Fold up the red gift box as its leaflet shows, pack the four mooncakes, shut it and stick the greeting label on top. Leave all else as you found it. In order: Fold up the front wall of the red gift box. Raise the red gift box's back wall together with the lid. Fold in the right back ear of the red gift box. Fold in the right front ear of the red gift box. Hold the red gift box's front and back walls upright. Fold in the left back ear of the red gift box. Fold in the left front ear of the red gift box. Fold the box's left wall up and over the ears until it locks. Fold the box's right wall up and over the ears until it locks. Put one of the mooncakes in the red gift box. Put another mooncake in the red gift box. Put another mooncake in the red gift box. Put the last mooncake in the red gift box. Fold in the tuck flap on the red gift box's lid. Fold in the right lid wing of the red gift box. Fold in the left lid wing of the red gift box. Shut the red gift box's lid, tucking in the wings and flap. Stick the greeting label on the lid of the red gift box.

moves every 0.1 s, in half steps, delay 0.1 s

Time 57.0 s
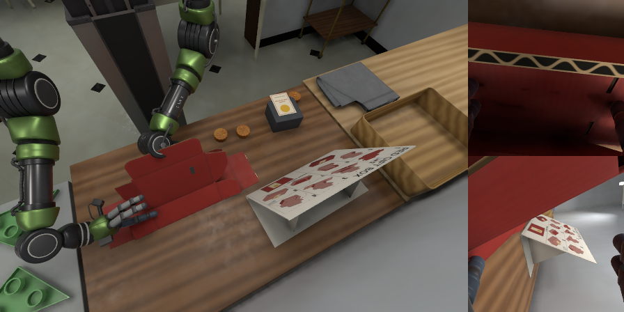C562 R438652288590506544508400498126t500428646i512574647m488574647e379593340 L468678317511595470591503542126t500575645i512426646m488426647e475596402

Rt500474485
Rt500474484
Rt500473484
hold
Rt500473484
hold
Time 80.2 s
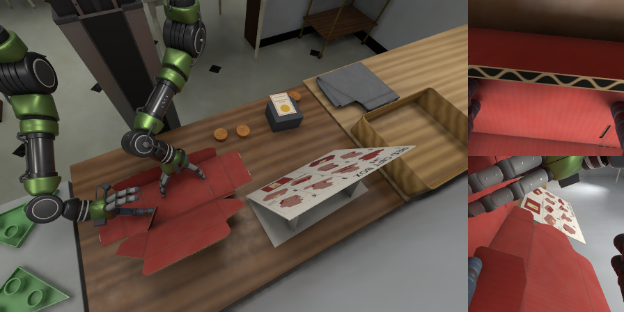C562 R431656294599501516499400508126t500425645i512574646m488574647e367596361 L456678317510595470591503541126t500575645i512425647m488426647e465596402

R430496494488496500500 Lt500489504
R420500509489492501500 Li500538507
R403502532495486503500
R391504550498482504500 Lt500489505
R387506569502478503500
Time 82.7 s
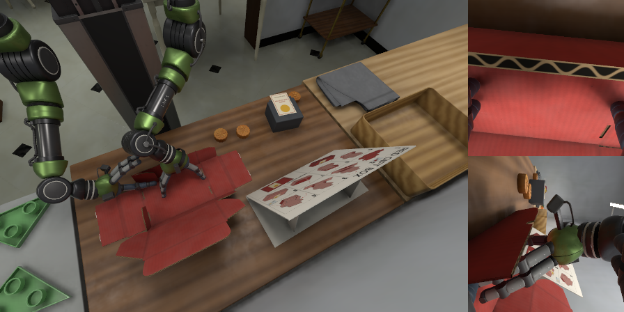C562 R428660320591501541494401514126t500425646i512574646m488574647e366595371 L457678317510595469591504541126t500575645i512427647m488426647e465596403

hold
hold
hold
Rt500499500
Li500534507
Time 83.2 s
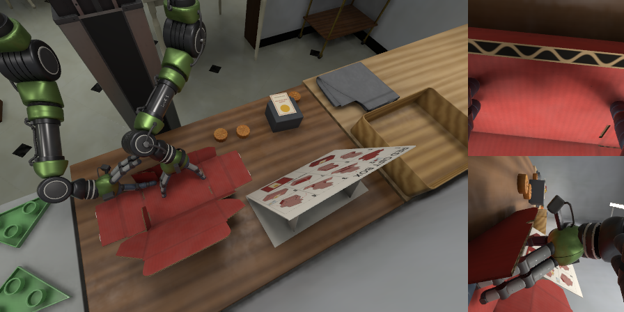C562 R428660320591500541494401514126t500425645i512574646m488574647e366595371 L457678317510595470591504541126t500575646i512427647m488426647e465596403

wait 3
R491488468 L509500511t500489504
R478476441 L511468512i500533506
R463470427t500500501 L527444519500500504500i500532506
R451472438 L545428523494502510500i500525504
R444480458 L576430537489504522500t500499500i500493499
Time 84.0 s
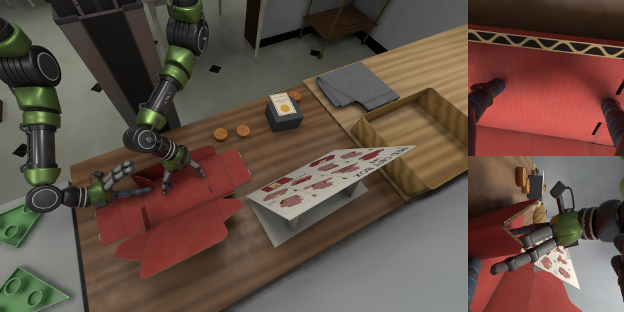C562 R425657312591501541494401514126t500424646i512574646m488574647e367596367 L459673319508595470591505541109t500565649i512454653m488426647e466596406

R443486472498500501500 L603440552484508532500t500503499i500474495
R447490484495500507500t500500499 L621448563481508539500t500506498i500473494
R453494490492502514500 L626452564477508541500t500507498i500482495
R458494491488504523500t500499499 L620456558474508540500t500507498
R461494492483506530500 L613462549474508540500t500505498
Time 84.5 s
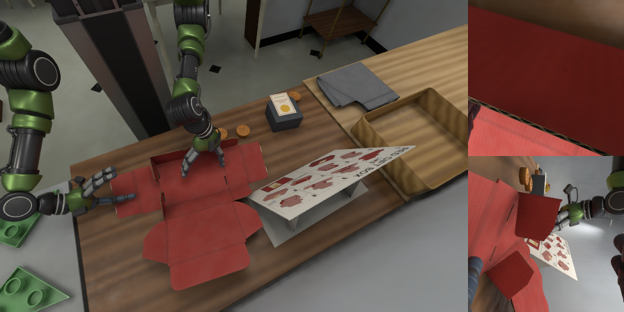C562 R414654307591505541498401517126t500426646i512574646m488574647e367596364 L479662329484590461589531534126t500571648i512429648m488426647e467594428

R463494491479508535500 L595470534472508539500t500503498i500498499
R467492491476508539500 L577478518472508539500t500502499
R474492491475508542500 L560488505471508537500
R483492491476508543500 L551492496471510537500
R495492491475510544500 L542496490468510537500
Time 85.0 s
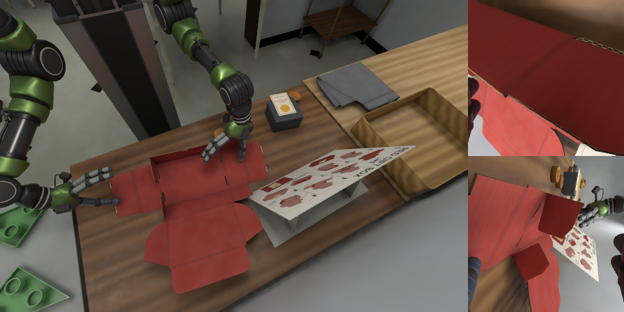C562 R408654305588533533524408530126t500425645i512574646m488574647e368595373 L494657333458574447577560521126t500575646i512426647m488426647e454593429

R504494491476510543500 L538498486469510538500
R515494494475510542500 L533500481469510538500
R521494493475510542500 L531500478469510538500
R530494492475510542500 L529502474469510538500
R535494492476512543500 L528504468468508537500
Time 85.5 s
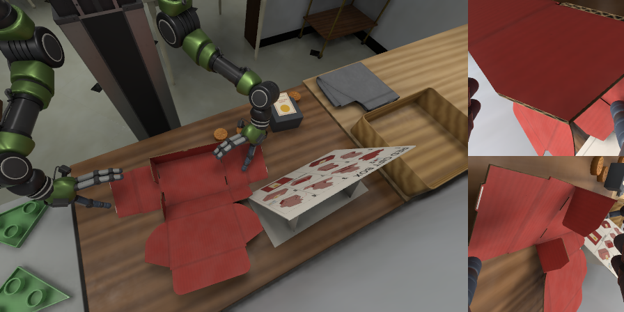C562 R409653303576562520551425541126t500425645i512574646m488574647e365594383 L501656329437548438560580501126t500575646i512426646m488426647e458595416

R539496492476512543500 L524508461468508537500
R540498493476512543500 L521510451468508537500
R542500497478512542500 L517514440466508538500
R544502496478512542500 L513514433467506535500
R545508498478512542500 L509512447475504525500
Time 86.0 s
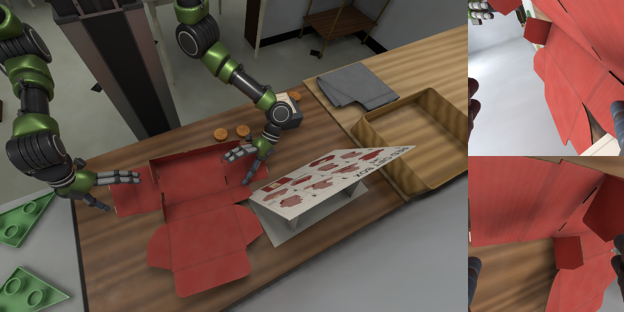C562 R416653301554584504574450546126t500425645i512574646m488574647e357593383 L505658320425515435537591479126t500575646i512426646m488426647e473596405

R546514499478510542500 L505506468
R547520501479510544500
R547524506481512543500
R545532507482512542500 Lt500501499
R541540507483510539500
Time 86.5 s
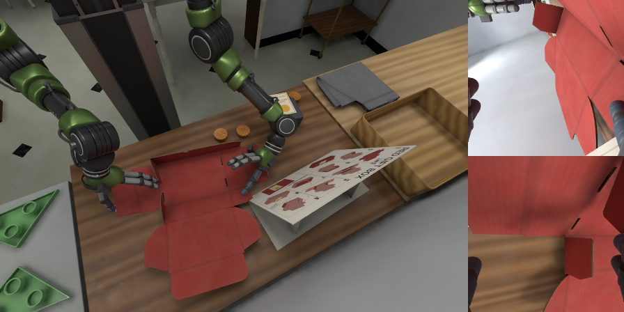C562 R424657300527596488587481545126t500425645i512574646m488574647e357595371 L506658315424503435529591471126t500574646i512426646m488426647e484594397

R531562506488508527500 Lt500501499
R518584504492504518500
R506592503
R500590504499500503500 Lt500502499
R499578503
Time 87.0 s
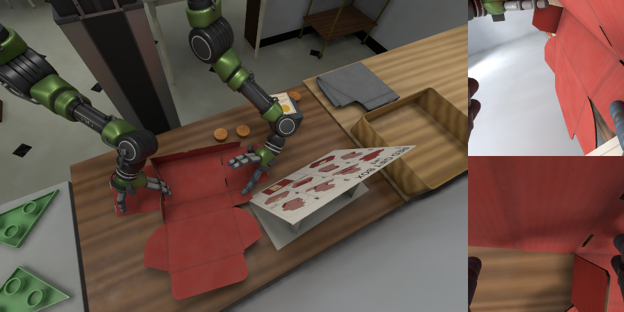C562 R429671301510597480591499542126t500425645i512574646m488574647e367596363 L506658314424503435529591471126t500574645i512426646m488426647e484594397

R497568502 Lt500503499
R498546501i500499501 L498500501
R498530501i500497501
Ri500496502
Rt500502501
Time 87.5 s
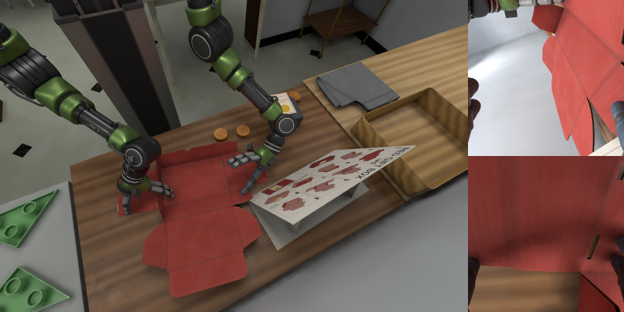C562 R429678301511597480591498542126t500423644i512576645m488574647e369596361 L506658315424503435529591471126t500576645i512426646m488426647e484593397

Rt500503502i500496502 Lt500501500
Ri500495502
Rt500504502
L496500498
Rt500505502i500494503 L477504504502504503500
L451504511506508506500
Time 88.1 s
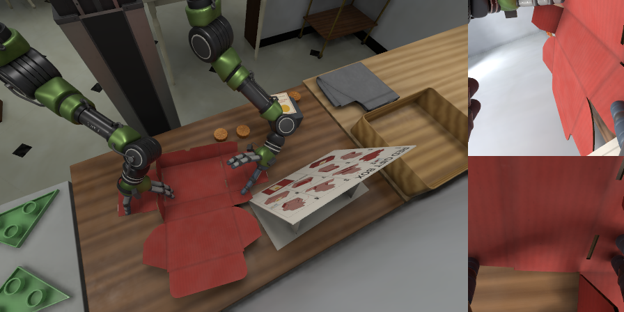C562 R430678301511597480591498542126t500423645i512576645m488574647e370596361 L506658315424503435529591471126t500576646i512426646m488426647e484594397

Rt500506502 L440494525514508513500
Ri500493503 L443478533523506519500t500499500
L442468531528504525500
Rt500506503i500492504 L434468521530502529500
Rt500507503 L421480503527502528500
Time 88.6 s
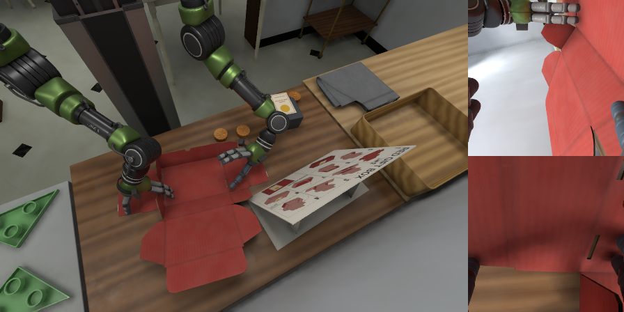C562 R429678301511597480591498542126t500423644i512576646m488574647e370596361 L496656320421503439520596479126t500575645i512426646m488426647e477595402

Ri500491503 L414494482523502524500
L418510461517502518500
Rt500508503i500490503 L428524446
L448530437
Rt500508504i500489504 L464530436
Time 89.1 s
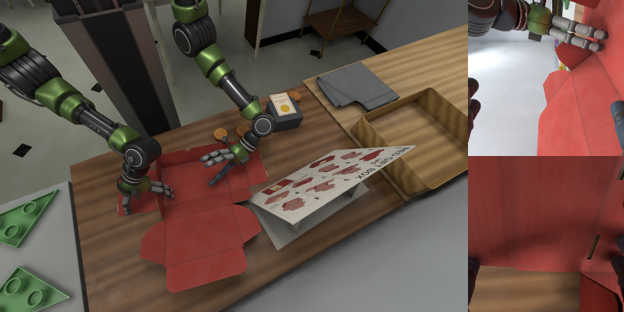C562 R429678301511597480591498542126t500423645i512576645m488574647e370596361 L481655317420500440505600493126t500575645i512426646m488426647e471596405

Rt500509504 L480522452
Ri500488505 L490512471
hold
Rt500510504i500487505
hold
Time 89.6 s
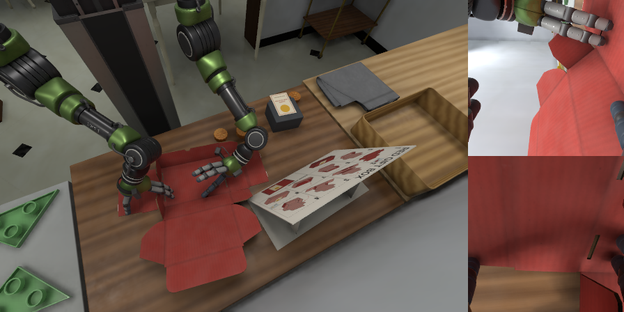C562 R429678301511597480591498542126t500423645i512576646m488574647e370596361 L476659309420499440504600494126t500575645i512426646m488426647e475595400

Rt500510504i500486505
Rt500511504
Ri500485505
hold
Rt500512504i500484505 L502500499
L513488523
Rt500512505i500483506 L526476550
L539470565499500498500
Rt500513505i500482506 L547472563498500497500
